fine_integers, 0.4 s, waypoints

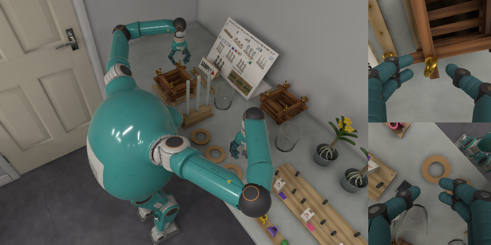R 305 -313 206, -1 -1 -100, -70 71 0, 25, tips 0 -22 146, 12 21 147, -12 20 146. L 443 397 137, 0 0 -100, -96 26 0, 46, tips 0 32 145, 12 -31 147, -12 -31 146. Base. Camera -232 -705 1178, 34 53 -78, 85 -53 1
30498,-31269,20593,11870,-28984,104,2550,0,-2190,14572,1152,2095,14666,-1151,2044,14624,44307,39688,13730,19054,-24947,-43,4577,0,3174,14539,1151,-3095,14652,-1152,-3132,14645,0,0,0

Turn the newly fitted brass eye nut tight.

30499,-31269,20595,11871,-28984,106,2518,0,-2131,14570,1152,2053,14657,-1151,2055,14619,44038,39711,13818,25687,-18025,-32,4593,0,3207,14545,1152,-3064,14665,-1152,-3091,14642,-1,0,0
